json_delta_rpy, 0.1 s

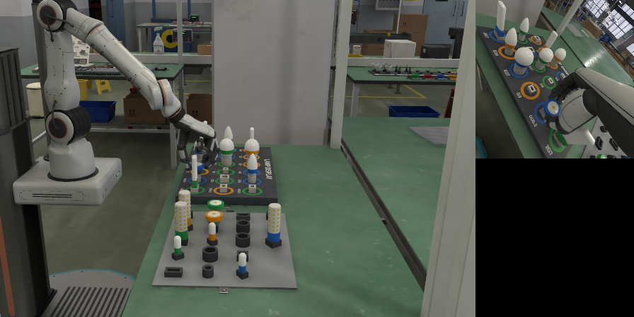R 495 -2 87, 1 0 -100, 86 51 1, 41, tips 22 33 177, 34 95 178, 8 95 177, -14 61 80, -31 59 72. Base. Camera 678 -1632 662, -3 95 -32, 100 3 1

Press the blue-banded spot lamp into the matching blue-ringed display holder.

{"arm": {"position": {"x": -0.2, "y": 0.2, "z": -2.2}, "grip": 0.19}}
